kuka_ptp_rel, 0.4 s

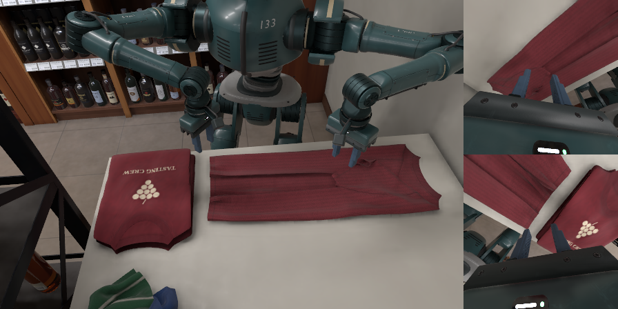R joints 110 28 -111 121 -80 73 22, 347 -74 983, 0 -1 -100, 92 -40 1, 41. L joints 103 78 -100 129 -86 91 18, 338 310 1003, 0 1 -100, -55 -84 -1, 40. Torso joints 414. Base. Camera 982 224 1678, -64 -22 -73, -26 96 -6

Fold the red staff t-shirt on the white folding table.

R: PTP_REL {A1 -0.85, A2 0.65, A3 -2.82, A4 5.71, A5 -4.51, A6 -3.00, A7 19.15}
L: PTP_REL {A1 -1.51, A2 -16.10, A3 -2.66, A4 -6.73, A5 -0.49, A6 -5.11, A7 19.24}
